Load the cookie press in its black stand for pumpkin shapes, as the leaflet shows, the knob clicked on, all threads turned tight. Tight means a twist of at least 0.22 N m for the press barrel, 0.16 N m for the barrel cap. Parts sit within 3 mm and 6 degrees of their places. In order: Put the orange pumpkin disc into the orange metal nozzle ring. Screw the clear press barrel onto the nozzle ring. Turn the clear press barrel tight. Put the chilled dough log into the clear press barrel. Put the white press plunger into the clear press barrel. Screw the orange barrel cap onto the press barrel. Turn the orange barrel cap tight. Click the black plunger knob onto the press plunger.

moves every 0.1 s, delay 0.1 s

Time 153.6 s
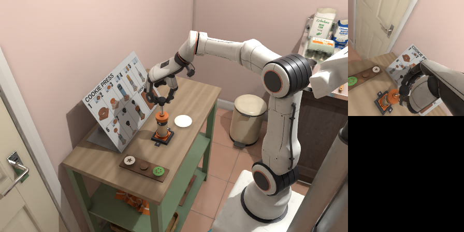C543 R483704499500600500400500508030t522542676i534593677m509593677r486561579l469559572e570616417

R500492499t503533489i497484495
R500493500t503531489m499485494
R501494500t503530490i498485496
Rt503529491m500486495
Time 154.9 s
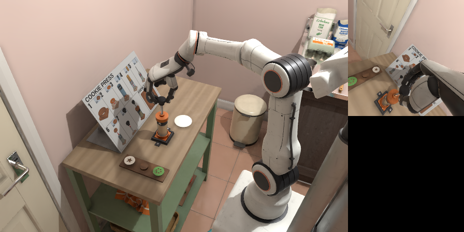C543 R483705499500600499400500508030t521542676i533593678m508593677r486561579l469559572e570616417

Rt500499500i500501500m500501500
Rt500499500
R501500500t500499500i499502500m500502500
Rt500498500i500502500m500502500
Rt500493500i500506500m500506500r500499502l500499502
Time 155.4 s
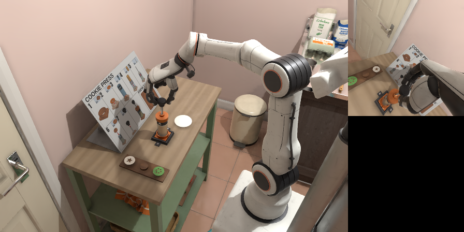C543 R483706499500600499400500508035t522540676i533596678m508595677r486561579l469559572e570616417

Rt500491500i500508500m500507500r500500505
Rt500494500i500505500m501504500r500498505l501497507
Ri500501500r500497509l501499504
R500498499l501498507
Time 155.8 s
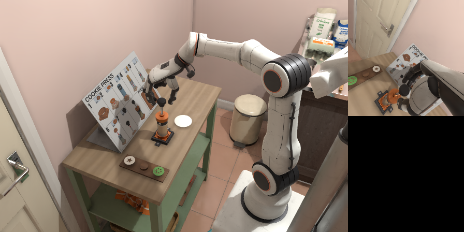C543 R483706499500600499400500508050t521531676i533603678m508602678r486560584l469557576e570616417

R500491499i500499500r500501505l501499506
R502482498r500500503l501498504
R510473491l501500502
R519468482r500499502
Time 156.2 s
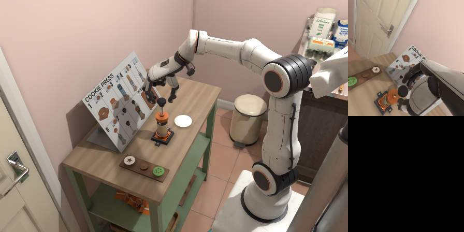C543 R483703499500600500400500508050t521531676i533602678m509602678r486558592l470555583e571616416

R526466475
R528470471l500500501
R526475473
R522482478
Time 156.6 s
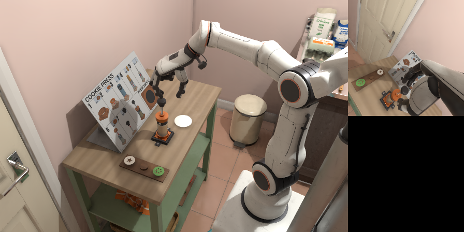C543 R492691491500600500400499508050t521531676i533602678m509602678r486557594l470555584e579614403

R517490484
R511495489
R506499494
hold
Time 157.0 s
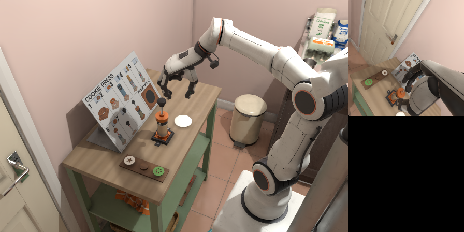C543 R500684482499600500400499508050t521531676i533602678m509602678r486557594l470555585e584615394

hold
hold
hold
hold
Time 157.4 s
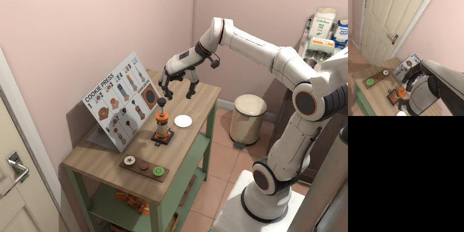C543 R501684481500600500400500508050t521531676i533602678m509602678r486557594l470555585e584615394

hold
hold
hold
hold
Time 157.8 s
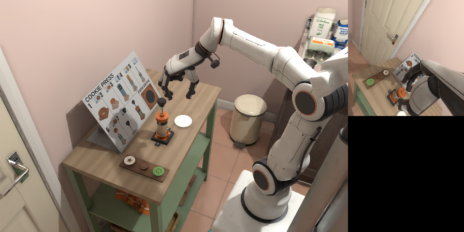C543 R501684481500600499400500508050t521531676i533602678m509602678r486557594l470555585e584615394

hold
hold
hold
hold
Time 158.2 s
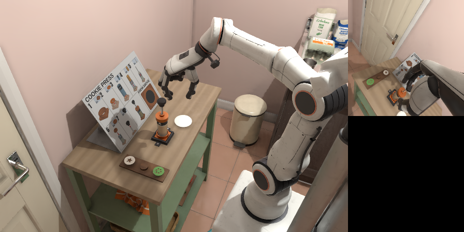C543 R501684481500600499400500508050t521531676i533602678m509602678r486557594l470555585e584615394

done
